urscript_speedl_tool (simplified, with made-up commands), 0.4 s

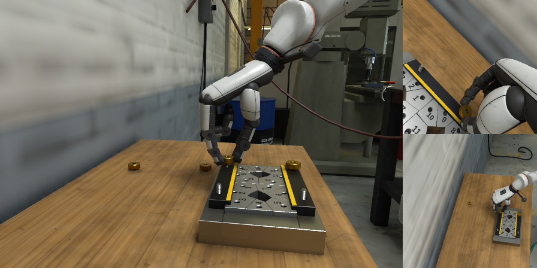R 52 167 607, -2 100 -1, -100 -2 -9, 8, tips 14 44 177, 32 83 179, 9 63 98, -14 59 88, -30 58 80. Base. Camera 243, 0 20 98, 100 -1 0

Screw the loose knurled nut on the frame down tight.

speedl(in_tool([0.000, 0.000, 0.000, 0.00, 0.00, 0.00]), a=5)
rq_move(255)
set_thumb([0.014, 0.003, -0.001])
set_index([-0.010, 0.002, 0.002])
set_middle([0.000, 0.000, 0.000])
set_ring([0.000, 0.000, 0.000])
set_little([0.000, 0.000, 0.000])
set_base([0.000, 0.000, 0.000])
